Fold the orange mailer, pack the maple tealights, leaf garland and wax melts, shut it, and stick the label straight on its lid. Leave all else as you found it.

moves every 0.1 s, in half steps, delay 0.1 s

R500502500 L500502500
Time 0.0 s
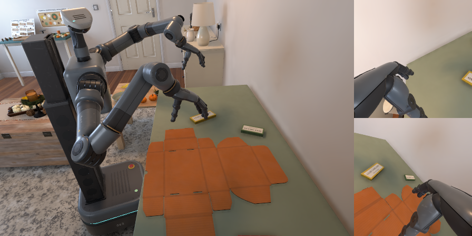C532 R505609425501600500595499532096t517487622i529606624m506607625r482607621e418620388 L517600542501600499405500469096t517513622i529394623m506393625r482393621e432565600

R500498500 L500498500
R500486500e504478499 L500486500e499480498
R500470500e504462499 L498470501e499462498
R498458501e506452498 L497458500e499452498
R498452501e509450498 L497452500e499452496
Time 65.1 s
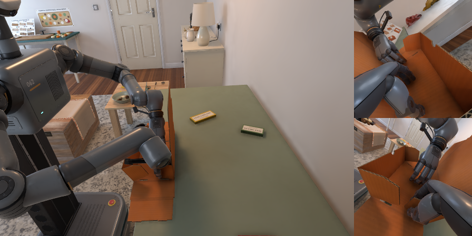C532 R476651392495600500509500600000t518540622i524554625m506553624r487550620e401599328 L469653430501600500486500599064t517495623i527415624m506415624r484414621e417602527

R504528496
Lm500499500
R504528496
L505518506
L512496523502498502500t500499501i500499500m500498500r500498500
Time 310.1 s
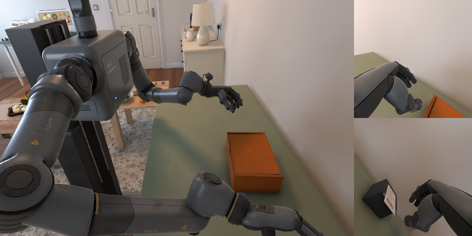C532 R558621301546569444583444499033t517522623i526572624m506571624r485572621e435572305 L555615446556567452435500424039t517481624i526426624m506426624r485425621e453622508

hold
R501502504
hold
R502508502502500498500t500501500i500499500r500499500
R516534498500500490500t500503500m500499500
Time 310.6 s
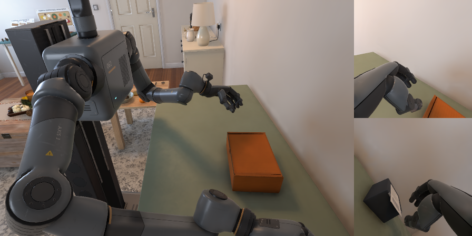C532 R562627300551565443579438499033t517522623i526572624m506571624r485572621e438579307 L555615447556567452435500424039t517481624i526426624m506426624r485425621e453622508

R528558496501500480500t500501500
R534550499501498482500t500504500i500498500m500498500
R536526500500498488500t500499500i500500501m500500501
R538510500m500501500
R539504502500500498500t500501500i500498500m500497500r500497500
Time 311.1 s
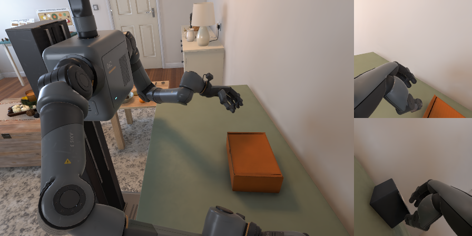C532 R569636300559559444570429499028t517525623i526570625m506570625r485571621e444590313 L556615446556567452435500424039t517481624i526426624m506426624r485425621e453622508

R518498501t500503501i499493500m500494500r500495500
R496496501m500495500r500494500
Rt500504500i499494500m500494500r500494500
Rt500505500i499493500m500494500r500494500
Rt500505500i499493500r501494500
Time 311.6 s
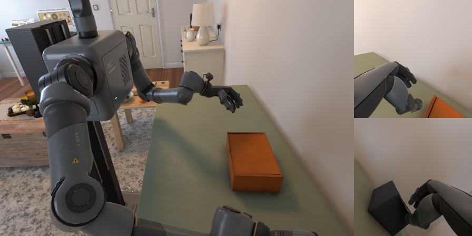C532 R573636300559558444570428499021t517527624i525564625m506564625r486565621e447591315 L556615446556567452435500424039t517481624i526426624m506426624r485425621e453622508

Rt500505500m500494500r501494500
Rt500505500
Ri500499499m500499499
Rt500505499i500497499m500498499
Rt501509497i500495498m500497499
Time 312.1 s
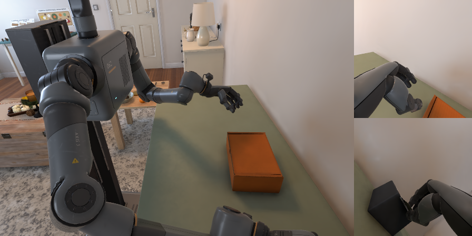C532 R573636300559558444570428499006t517534624i524557625m506557625r487557621e447591315 L556615446556567452435500424039t517481624i526426624m506426624r485425621e453622508

R500500498t501509497i499491498r501492500
R500488498
R498476498t500504499
R494464499t500501500i500495498e487472482
R488456500t499500500m500501500
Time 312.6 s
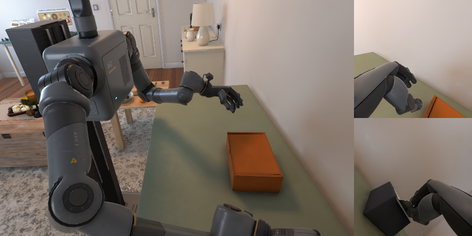C532 R573633300559558444570428499000t517540622i524553625m506554624r487550621e446590314 L556616446556567452435500424039t517481624i526426624m506426624r485425621e453622508

R484450500t500499500i500499499
R482446499t500498500i500501500
R480442499
R476442500i500500501
R472438500t500500501i500504501m500502501r499506500e472442476
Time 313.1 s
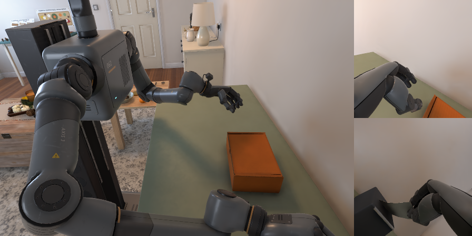C532 R568618300559558444570428499000t517537623i524553624m506555624r487549621e440581308 L556615446556567452435500424039t517481624i526426624m506426624r485425621e453622508

R473438498t500500501e474438478
R484462499t500500501r499506500
Rr500504500
hold
hold
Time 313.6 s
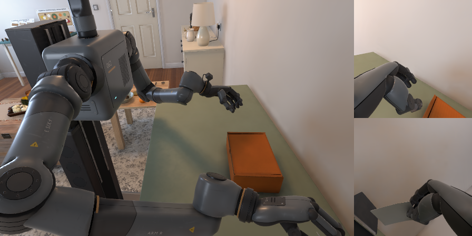C532 R563606300559558444570428500003t517537624i524556625m506557625r487556621e435571304 L555615446556567452435500424039t517481624i526426624m506426624r485425621e453622508

hold
hold
hold
R500502500
Lt500501500i500499500m500498500r500499500
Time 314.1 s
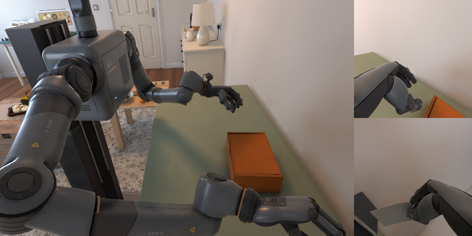C532 R563606300559558444570428500003t517537624i524556625m506557625r487557621e435571305 L556615446556567452435500424039t517481624i526426624m506426624r485425621e453622508

R491498536 L505502495510520498500
R483490584500502500500 L512502488522546499500r500499500
R481488614e513514504 L516502487528560500500e539458569
R484488620500502500500e522524509 L516502487528564500500e548448572
R488490617e531536515 L516502483530566499500e553440567
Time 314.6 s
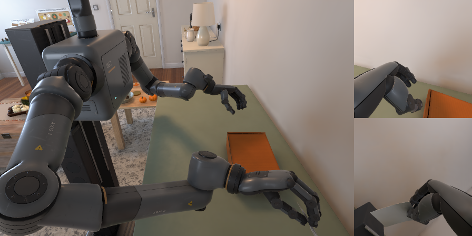C532 R559603322559558444569428499003t517537624i524556625m506557625r487557621e437576306 L558616443536576446411512457041t517482624i526425624m506424624r485424621e460614521

R491494615500502500500e540546524 L517502479530566499500e560432560
R493496614e550552533 L517502479530566499500
R496498616500502500500e555554540 L515504481530566499500
R500498617e563554551 L515504481528564500500
R505498621500502500500e570552562 L517502481528564500500
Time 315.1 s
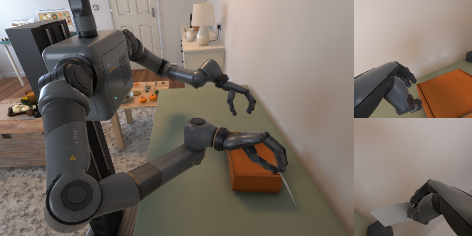C532 R558601354558558443569428497003t517537624i524556625m506557625r487557621e451591316 L561617438505590458403516521041t517482624i526425624m506424624r485424621e477595533

R510500618e574546572 L517502481530564499500
R514500619500502500500e575540579 L517502481530566499500e570434479
R516502617t500501499e574532586 L517502479528566500500
R517502613500502500500e568522589 L515502477528564500500
R518524600500504500500e554518589 L515502477530564497500
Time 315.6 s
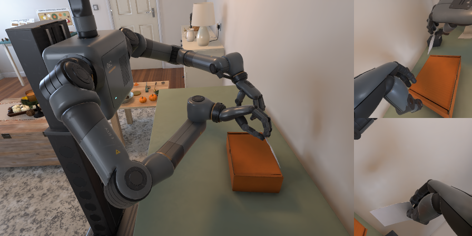C532 R561601383557558441569428496003t517537623i524556625m506557625r487557621e466600334 L565617434489598483430504571041t517482624i526425624m506424624r485424621e492581528

R517554582500506500500e537518583 L512502476530564497500
R510550551500506500500t500499500 L512504476530564497500
R503522520 L512504476530562497500
Rt500499501 L507502483520544499500
L501500492508518501500
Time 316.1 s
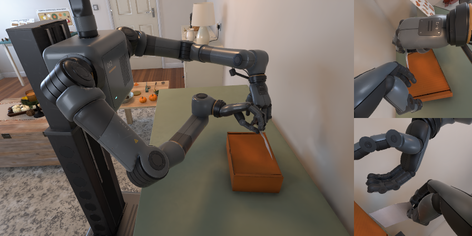C532 R564609398554557438569428493003t517537623i524556625m506557625r487557621e475605352 L568618429490598517482481596041t517482624i526425624m506424624r485424621e507572509

L500502502502504500500
L501502504
hold
hold
hold
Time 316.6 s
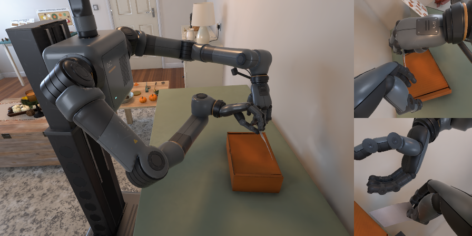C532 R564609398554558439569428493004t517537624i524556625m506557625r487557621e475605351 L568618429491598519486480597041t517482624i526425624m506424624r485424621e509571506

L500502498
hold
Rt500501500
hold
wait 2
R500502500
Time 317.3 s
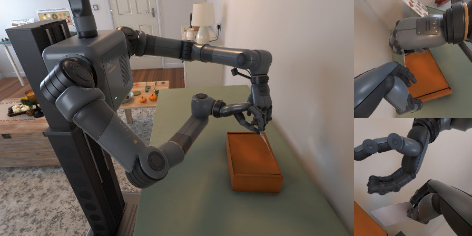C532 R564609398554558439569428493003t517537624i524556625m506557625r487557621e475605351 L568618428491598519486480597041t517482624i526425624m506424624r485424621e509571506

R502512500502500500500t500500499
R504532497506500499500
R492540499
R474534502t500499500
R462530504 L498506474
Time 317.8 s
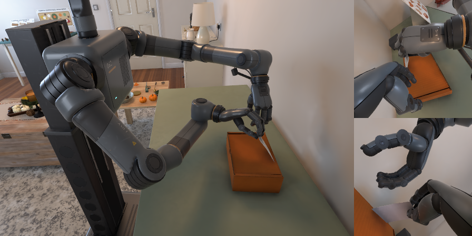C532 R563615398554559440569428491003t517538623i524556625m506557625r487557621e473606352 L568618428491598519486480597041t517482624i526425624m506424624r485424621e509571506

R460530504 L493512426
R466538501 L490518398
R474542500e489506496 L491524402
R480546501t500499501 L493528418
R486546504 L494534432
